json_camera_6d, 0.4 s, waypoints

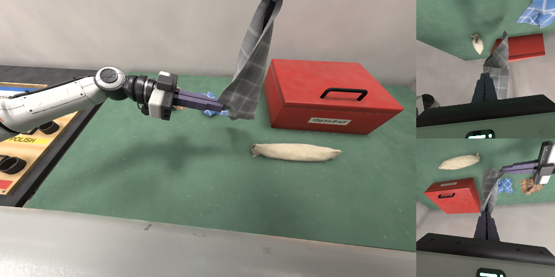R 101 -230 220, 22 2 97, -92 -32 22, 2. L 26 -90 399, 97 16 19, 2 -81 58, 2. Base. Head 6 54. Camera 1268, 0 -58 -81
{"right": {"position": [0.101, -0.230, 0.220], "rotation": [-0.319, 0.946, 0.052, -0.922, -0.322, 0.217], "gripper": 0.002}, "left": {"position": [0.026, -0.090, 0.399], "rotation": [-0.249, 0.560, 0.790, 0.015, -0.813, 0.581], "gripper": 0.002}, "base": [0.000, 0.000, 0.000], "head": [0.101, 0.950]}

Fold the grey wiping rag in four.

{"right": {"position": [0.101, -0.224, 0.219], "rotation": [-0.119, 0.992, 0.042, -0.989, -0.122, 0.088], "gripper": 0.000}, "left": {"position": [0.011, -0.094, 0.395], "rotation": [-0.271, 0.554, 0.787, 0.028, -0.813, 0.582], "gripper": 0.000}, "base": [0.000, 0.000, 0.000], "head": [0.101, 0.949]}
